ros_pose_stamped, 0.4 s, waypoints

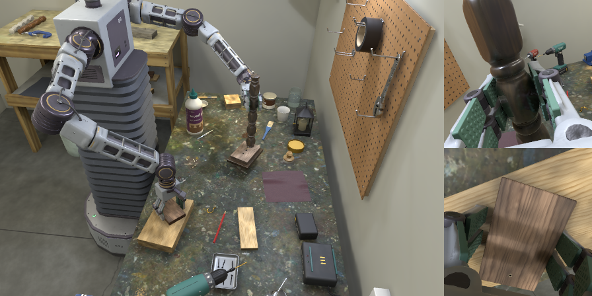R 428 -548 849, 0 -1 -100, -71 -71 1, 85. L 728 -167 1131, 19 -98 0, -98 -19 -2, 38. Camera 722 -1436 1914, -8 77 -63, 99 11 1
right_pose: {position: {x: 0.4283, y: -0.5477, z: 0.8487}, orientation: {x: 0.924, y: -0.383, z: 0.001, w: 0.005}}
right_gripper: {position: 0.0845}
left_pose: {position: {x: 0.7278, y: -0.1666, z: 1.1307}, orientation: {x: 0.540, y: -0.455, z: 0.549, w: 0.447}}
left_gripper: {position: 0.0383}

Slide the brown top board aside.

right_pose: {position: {x: 0.4313, y: -0.4823, z: 0.8379}, orientation: {x: 0.924, y: -0.383, z: 0.005, w: -0.005}}
right_gripper: {position: 0.0802}
left_pose: {position: {x: 0.7280, y: -0.1681, z: 1.1311}, orientation: {x: 0.539, y: -0.454, z: 0.549, w: 0.448}}
left_gripper: {position: 0.0201}
